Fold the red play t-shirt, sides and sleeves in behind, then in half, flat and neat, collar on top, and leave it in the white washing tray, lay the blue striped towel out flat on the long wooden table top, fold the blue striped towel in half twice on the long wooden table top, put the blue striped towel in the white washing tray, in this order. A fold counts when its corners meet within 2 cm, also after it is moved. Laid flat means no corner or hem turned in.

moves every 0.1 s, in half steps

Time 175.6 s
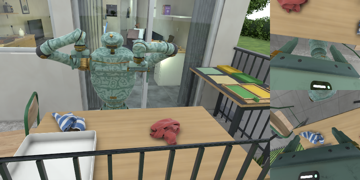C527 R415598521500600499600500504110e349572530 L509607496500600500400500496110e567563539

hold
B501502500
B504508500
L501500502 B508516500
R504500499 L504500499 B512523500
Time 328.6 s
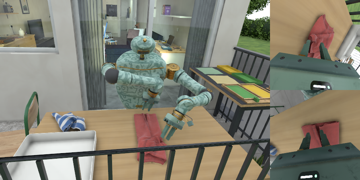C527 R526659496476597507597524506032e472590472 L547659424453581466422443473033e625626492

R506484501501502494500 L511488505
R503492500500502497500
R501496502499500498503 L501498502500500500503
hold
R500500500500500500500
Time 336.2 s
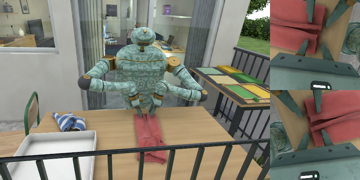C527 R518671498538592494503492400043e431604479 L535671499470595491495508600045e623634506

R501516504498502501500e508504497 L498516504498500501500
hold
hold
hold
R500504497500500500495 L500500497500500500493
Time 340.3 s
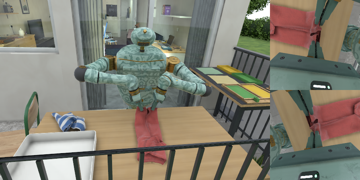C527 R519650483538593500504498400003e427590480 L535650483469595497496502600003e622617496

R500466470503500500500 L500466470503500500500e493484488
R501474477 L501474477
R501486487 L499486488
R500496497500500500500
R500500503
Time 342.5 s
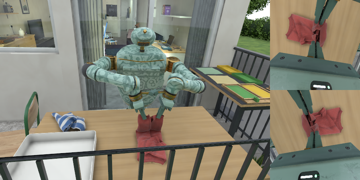C527 R520635435537593500504499400003e440584476 L536635436469595498496501600003e604606483

R501524450496500501500 L501526450494498499500
R499526451496502501500 L501526450494498499500
R500526456496502501500 L501526454494500499500
R500526460494500499500 L502528459494500499500
R499528461494500499500 L502532462494498499500
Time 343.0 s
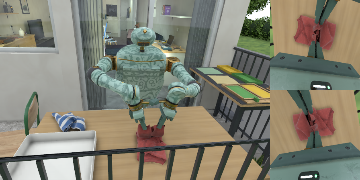C527 R520642422538593497504495400003e448589474 L537642423469595495496504600003e596609481

R499534461496502501500 L502534462494498499500
R500538463494502502500 L502540462494498499500
R500546466493502500500 L502546462493498500500
R498548467493502500500 L501550464492498499500
R498548467493502500500 L500550466492500499500
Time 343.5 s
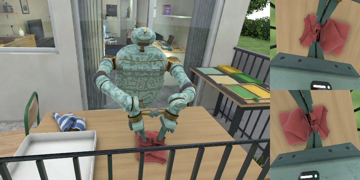C527 R520652413538592493502491400003e456596474 L537652413469595491495508600003e589613481

R499546471493500500500 L500548470492500499500
R499542476494500499500 L501542474
R500532480496502501500 L502534479494498499500
R500524483496502501500 L500526483
R498512491 L501514492
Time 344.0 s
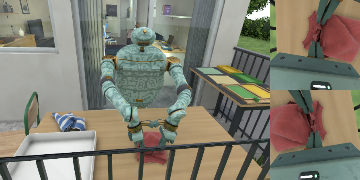C527 R520664405538592488501487401003e465603475 L537664406469594486494513599003e581614480

hold
hold
R500498500
hold
hold
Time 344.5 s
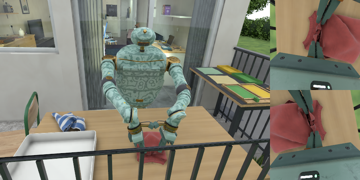C527 R520664405538592488501486401003e466604475 L537664405470594486494513599003e581614481

hold
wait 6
R499500498498500501500 L500502497497500500500
R499502496496500501500 L501504494494500499500
R498506491494500499500 L501504492494498499500
R499506488494502499500 L503504490494498499500
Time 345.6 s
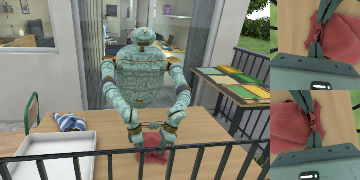C527 R520665403538591485501484401003e466605475 L537665404470594483493516598003e581615481

R498504491496502501500 L501504492494500499500
R501502494496500501510 L502504493496500501510
R500502497497500500505 L502500496497500500505
R499500498 L500498497497500500504
R499496498500500500505 L499496498
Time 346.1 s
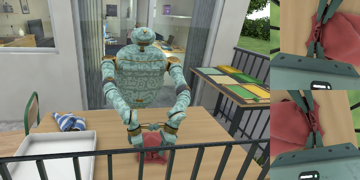C527 R520666402538591483500481402007e467605475 L537666402470593480494519598015e581615481

R502496499500500500514 L499496498500500500514
R503496498 L500494497
R499494496 L499494496
R498490497 L502492496
R498486497 L503486498
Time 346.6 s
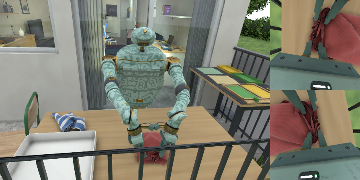C527 R520665401538591483500482402021e470605476 L537665401470593480494519598022e579614480

R493482498 L506480498
R490478497 L509476498
R488476497 L510474500
R492476499500500500506 L510476500500500500506
R491476502 L511476502
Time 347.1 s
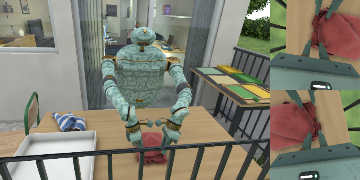C527 R518659400538591483500481402027e468602475 L540659401470593480494519598028e581612480

R490476503500500500511 L511476505500500500508
R489476505 L510476507
R488476507500500500506 L510476507500500500506
R489480505 L509480506
R492484506 L506484505
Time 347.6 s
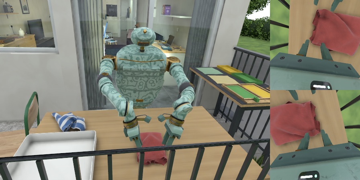C527 R514654401538591483500481402040e460598474 L542653402470593480494519598040e585611480

R496492505 L505492504
L502496503
hold
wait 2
R500496500 L498496501
R500494500e489500495 Le508508494
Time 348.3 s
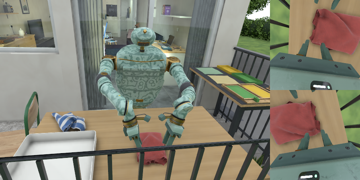C527 R514653401538591483500481402040e459598474 L543653402470593480494519598040e586610480

Re480504490 Le514518492
Re473510487 Le519526489
Re476510488 Le518524487
Re478512487 Le515526487
R500496500e482512489 L501496502e513524488
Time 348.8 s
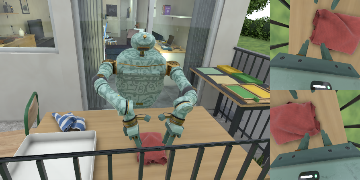C527 R514653401538591483500481402040e453600471 L543652402470593480494519598040e590617477

R500500500e486512491 L500500500e510520490
Re490508493 Le507514492
hold
hold
hold
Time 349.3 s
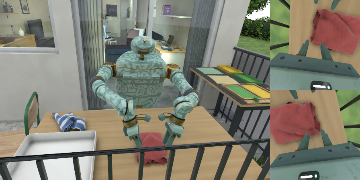C527 R514653401538591483500481402040e451602469 L543652402470593480494519598040e592620475

hold
hold
R506504495497500500503 L498506497498498501503
R513508491496500501506 L493512490497498502506
R518514487494502502500 L489516485494500502500
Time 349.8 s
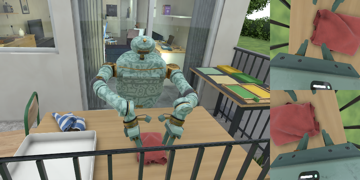C527 R515653400538591482500480402046e453602469 L543654401470593479493520598046e591620475

R518516484492502503503 L489518481492500503503
R519518481492502503500 L489520481492498503500
R518518484492502503503 L490522483492498503503
R515518487494502502500 L491522487494498502500
R510518493496500501500 L491520492496500501500
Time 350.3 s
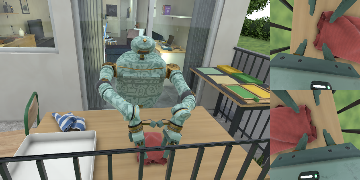C527 R520659395535590476499474403052e461606469 L539660396467591473491525596052e588623475

R505518496 L498518497
R502518499 L500518500
R501520502 L501520502
R500520503 L498518501
R498520501 L498516501
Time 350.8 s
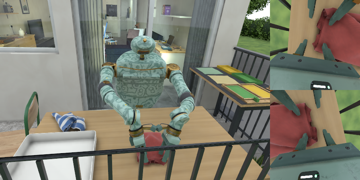C527 R521664395535590475499473404052e462609469 L539665395467590472491526596052e587626476

R498518501 L501516502
R501514502 L501514502
R501510502 L501508502
R501506502 L498504501
hold
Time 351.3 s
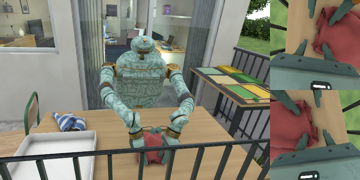C527 R521668395535590475499473404052e462611469 L539668396467590472491526596052e587627476

hold
hold
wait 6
R500502503
L501500502
R501504504 L501502502
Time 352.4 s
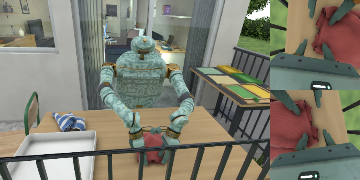C527 R521668395535590475499473404052e462611469 L539669396467590472491526596052e587627476

R500504507
R499502508 L500502500
R500504507 L500504500
R499504506
R499504506
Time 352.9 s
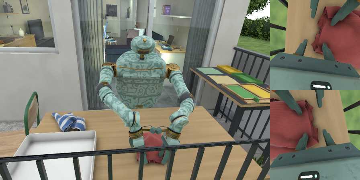C527 R521668396535590475499473404052e460610469 L539669396467590472491526596052e587628476

hold
hold
hold
R501504504 L500504503
R500504507503500500500 L500504507502500499500
R500504510 L500504510503500500500
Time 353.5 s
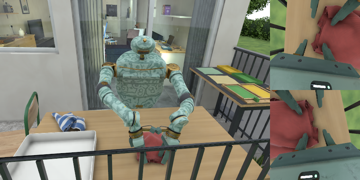C527 R521668397535590475499474403052e459610469 L539669396467591473491525596052e587628476

R499506513506500501500 L499504513506500501500
R501506514506498501500 L499504516506502501500
R501506514507498500500 L497504517507502500500
R499506516508498501500 L499504518507500500500
R499506516508500501500 L499504518507502500500
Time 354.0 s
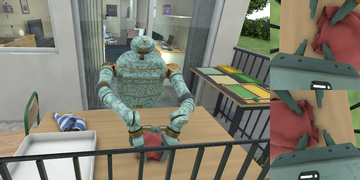C527 R520668400535592481501480402052e459610469 L539670400467592479492520598052e588628477

R501506514506500501500 L500504517507502500500
R499506516506498501500 L499504516
R499506516506498501500 L497504517506502501500
R499506513506500501500 L498504514506502501500
R500504510506500501500 L498504511504500499500
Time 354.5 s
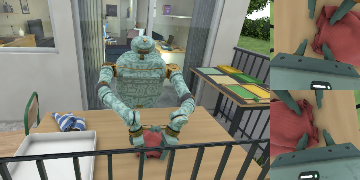C527 R520669404535593486501485401052e458610469 L538670404466593484493515599052e589629477

R500504507 L499504508504500499500
L500504507
R500504503
L500502503
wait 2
R500504503503500500500 L500502503
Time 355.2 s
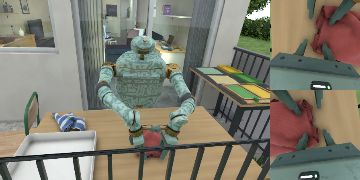C527 R521669404535593487501486401052e458610469 L538670405467593485493513599052e590629477

R500504507504498499500 L499504506503500500500
R500506510506498501500 L499504508506502501500
R499506513508498501500 L498504511507502500500
R501506514510498500500 L498504514507502500500
R500506517510498500500 L497504517508502501500
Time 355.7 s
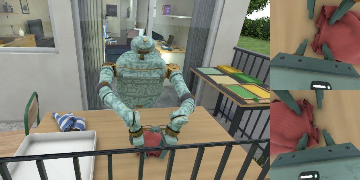C527 R521669407535593494503492400052e460610469 L538671407466594490494509599052e589629477

R499506518511498502500 L499504518510502500500
R499506518511498502500 L499504518510502500500
R500506517513498501500 L499504518510502500500
R500506520513498501500 L497504520511502502500
R500506520513498501500 L499504518510502500500
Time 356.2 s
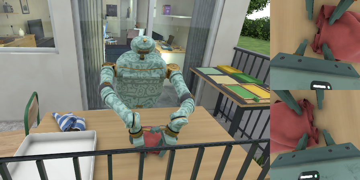C527 R521670411534594505505503400052e463611469 L538671411465594499496499600052e588629477

R499504518513498501500 L499504518510502500500
R500504517513498501500 L497504517510502500500
R500504517511498502500 L497504517510502500500
R500502517510498500500 L497504517510502500500
R501502514510498500500 L498502514510502500500
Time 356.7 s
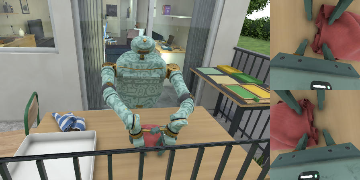C527 R520671415534593515507513401052e466612469 L538672415465593508497490599052e587628476

R499504513508498501500 L498502511
R501506514508500501500 L500502510504500499500
L500502507
hold
hold
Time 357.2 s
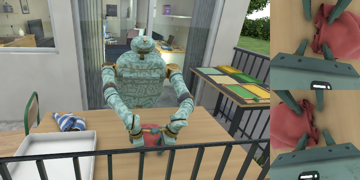C527 R520671416534592518507516402053e468612470 L538672417466593512497487599053e587628476

R501508512501500502493 L499502506503502500494
R501506514498500501487 L499502508504502502488
R499504516502500499500 L497502510506502501500
R499502513504500499494 L499502508504500499490
R499502513507498500500 L498502511504500499490
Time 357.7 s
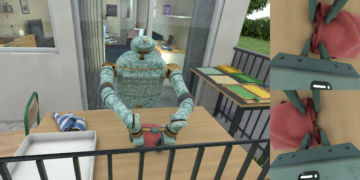C527 R520671418534592518507517402034e463611469 L538672419465593515498483599030e586628476

R500502510508498501490 L500502510506502501497
R500502510508498501490 L499502508506502501500
R500502510507498500497 L499502508507502500490
R500502510507500500500 L500502510507502500490
R500502510506500501490 L498502511506500501490
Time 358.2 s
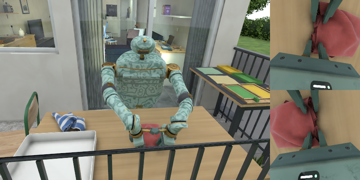C527 R520671420533591524508523403014e467612469 L537672421465591521500477597021e585627476

R500502510 L500502510503500500491
R499500508500500500497 L499502508503500500490
R499500508 L499500508
R499500508500500500496 L500502510500500500494
R500500507 L502502509500500500494
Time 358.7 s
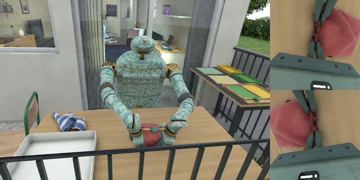C527 R520670422533591525508523403006e463611469 L537671423465591522500476597006e587628476

R499502506 L500502507
R500502503
L501504502
R500500503500500500496
L501504502500500500490
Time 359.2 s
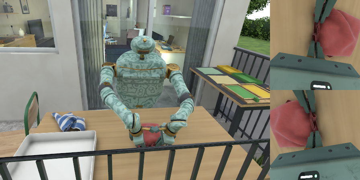C527 R520670423533591525508523403004e462611469 L537671423465591523500476597005e587628476

hold
hold
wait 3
R501496502498500501500 L501498502499500498500
R501490502497500500500 L500492503496500498500
R500484503494502499500 L501484504494498499500
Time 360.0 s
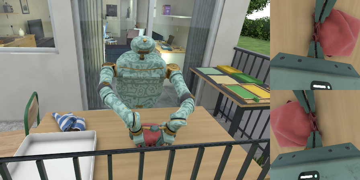C527 R520669423533591523508522403004e461610469 L537670424465591521500478597005e589628477

R500478503494502499500 L501480504493498500500
R501474504493500500500 L499474506493500500500
R501474504493500500500 L499474506494500499500
R498476504493502500500 L499474506494498499500
R498476504494502499500 L500476503494498499500
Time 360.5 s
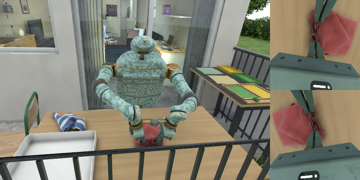C527 R520663424533593517507516401004e455606469 L537664425466593515498484599005e593627477

R501480504494500499500 L500480503496500501500
R501486504 L500486503496500501500
R500492503497500500500 L500492503
R500496500
R500498500
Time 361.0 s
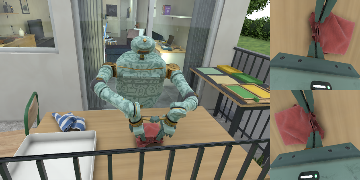C527 R520660424534593515507513401004e452604469 L537661425465593512498486599005e595627477

hold
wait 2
R499496506503500500500 L501496504
R500494510507500500500 L500490510
R501490514510498500500 L501486514502500499500
R499488516513498501500 L499484516503500500500
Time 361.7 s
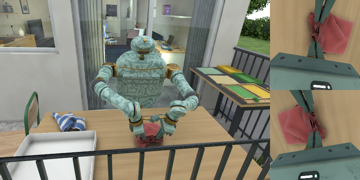C527 R520659426534592519507518402004e453604469 L537660427466593513498486599005e596626478

R499488516513498501500 L497484517503500500500
R499490518513498501500 L499482518503500500500
R500488520513498501500 L500482517
R500488517513498501500 L499484516503500500500
R499490513513498501500 L499486513
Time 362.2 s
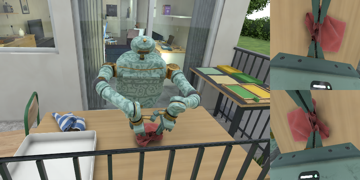C527 R520657430533590529509528404004e455603469 L537656430465593514498484599005e599624478

R500494510510498500500 L500490510
L500494507
R500498503
hold
hold
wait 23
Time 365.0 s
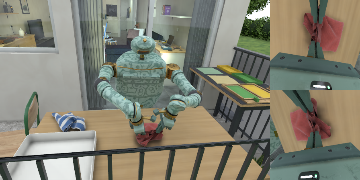C527 R520656431532588535510533406004e457603469 L537654432465593515498483599005e600624478

R501498504 L501498504 B501500500
R500498510 L500498510 B504500500
R499498516 L499500516 B507500500
R498500521 L498500521 B510500500
R499500526 L499500526 B512500500
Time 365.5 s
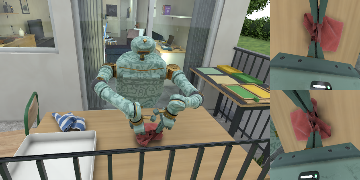C527 R520656432532588534510533406004e453603466 L537654432465593515498483599005e602624476

R500498527 L500498527 B513500500
R499498526 L498498524 B513500500
R498498521 L500498520 B511500500
R501498514 L501498514 B507500500
R502498509 L500498510
